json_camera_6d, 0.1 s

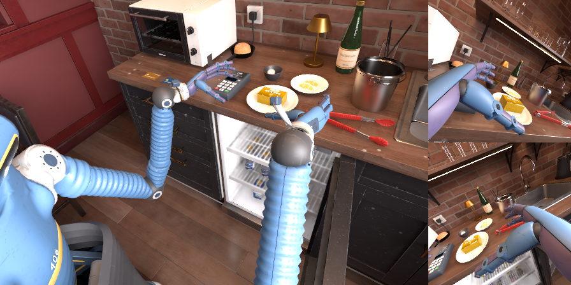R 217 -95 756, -17 -32 93, 96 -29 7, 116, tips 15 -27 139, 26 143 127, 5 133 141, -11 112 137. L 47 -209 984, 97 23 -11, -25 87 -42, 116, tips 15 27 139, 25 -143 127, 5 -133 141, -11 -112 137. Camera 1533, -9 -73 -67
{"right": {"position": [0.217, -0.095, 0.756], "rotation": [-0.245, -0.902, -0.356, 0.955, -0.288, 0.072], "gripper": 0.116, "thumb": [0.015, -0.027, 0.139], "index": [0.026, 0.143, 0.127], "middle": [0.005, 0.133, 0.141], "ring": [-0.011, 0.112, 0.137]}, "left": {"position": [0.047, -0.209, 0.984], "rotation": [0.000, -0.436, -0.900, -0.251, 0.871, -0.423], "gripper": 0.116, "thumb": [0.015, 0.027, 0.139], "index": [0.025, -0.143, 0.127], "middle": [0.005, -0.133, 0.141], "ring": [-0.011, -0.112, 0.137]}}

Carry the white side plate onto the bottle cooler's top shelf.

{"right": {"position": [0.230, -0.109, 0.808], "rotation": [-0.331, -0.884, -0.329, 0.910, -0.391, 0.138], "gripper": 0.116, "thumb": [0.015, -0.027, 0.139], "index": [0.025, 0.142, 0.127], "middle": [0.005, 0.132, 0.141], "ring": [-0.011, 0.111, 0.137]}, "left": {"position": [0.068, -0.205, 0.988], "rotation": [0.131, -0.453, -0.882, -0.263, 0.842, -0.472], "gripper": 0.116, "thumb": [0.015, 0.027, 0.139], "index": [0.025, -0.143, 0.128], "middle": [0.005, -0.133, 0.141], "ring": [-0.011, -0.111, 0.137]}}
